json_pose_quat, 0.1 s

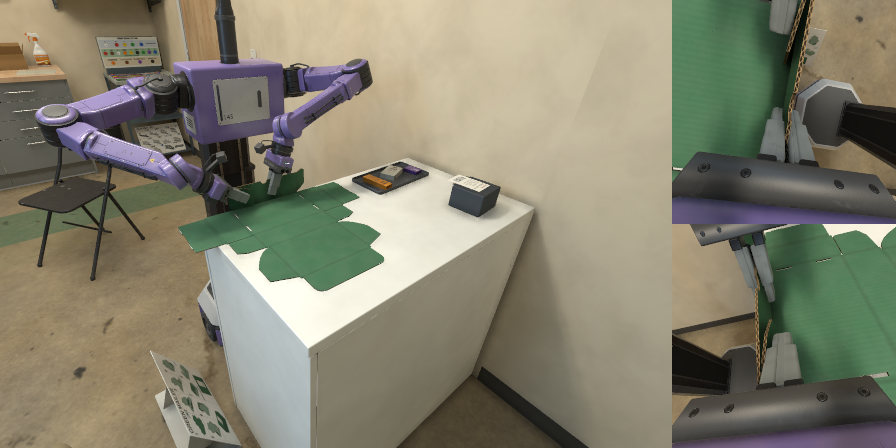R 405 -150 948, 1 81 -58, 100 -1 0, 0. L 385 -48 937, 0 -34 -94, -100 0 0, 7. Base. Camera 1309 -523 1442, -66 54 -52, 61 79 4
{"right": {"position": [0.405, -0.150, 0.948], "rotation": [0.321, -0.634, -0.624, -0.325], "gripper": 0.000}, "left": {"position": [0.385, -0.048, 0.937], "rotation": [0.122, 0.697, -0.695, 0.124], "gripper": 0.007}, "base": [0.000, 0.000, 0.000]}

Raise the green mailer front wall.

{"right": {"position": [0.412, -0.157, 0.949], "rotation": [0.321, -0.633, -0.625, -0.325]}, "left": {"rotation": [0.122, 0.699, -0.693, 0.123], "gripper": 0.000}}
